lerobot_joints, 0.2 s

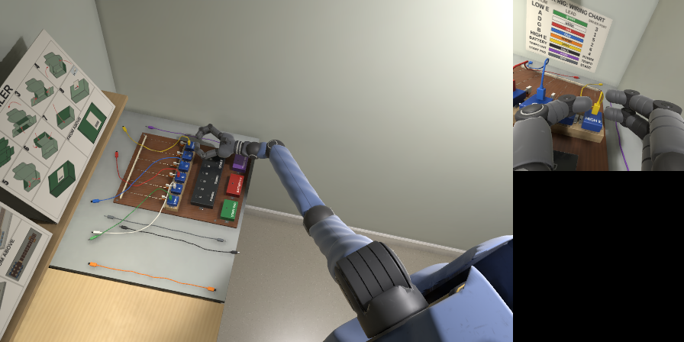R joints -22 29 90 49 -55 19 77, 120 -1165 108, 79 -60 -11, -56 -78 27, 18, tips 0 -21 159, 15 20 160, -15 20 160. Torso joints 933. Base. Camera 504 -138 1557, -32 -45 -83, -90 42 12
{"j1.pos": -22.0, "j2.pos": 29.2, "j3.pos": 89.9, "j4.pos": 48.6, "j5.pos": -54.6, "j6.pos": 19.0, "j7.pos": 77.0, "grip.pos": 12, "thumb_x.pos": 0.0, "thumb_y.pos": -21.2, "thumb_z.pos": 158.8, "index_x.pos": 15.2, "index_y.pos": 19.8, "index_z.pos": 160.1, "middle_x.pos": -15.2, "middle_y.pos": 19.8, "middle_z.pos": 160.1, "t1.pos": 932.7, "forward.pos": 0.0, "left.pos": 0.0, "turn_left.pos": 0.0}

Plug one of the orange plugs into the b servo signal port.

{"j1.pos": -21.1, "j2.pos": 23.0, "j3.pos": 91.5, "j4.pos": 62.2, "j5.pos": -50.8, "j6.pos": 12.1, "j7.pos": 74.2, "grip.pos": 12, "thumb_x.pos": 0.0, "thumb_y.pos": -21.4, "thumb_z.pos": 158.7, "index_x.pos": 15.2, "index_y.pos": 20.1, "index_z.pos": 160.0, "middle_x.pos": -15.2, "middle_y.pos": 20.2, "middle_z.pos": 160.0, "t1.pos": 933.1, "forward.pos": 0.0, "left.pos": 0.0, "turn_left.pos": 0.0}
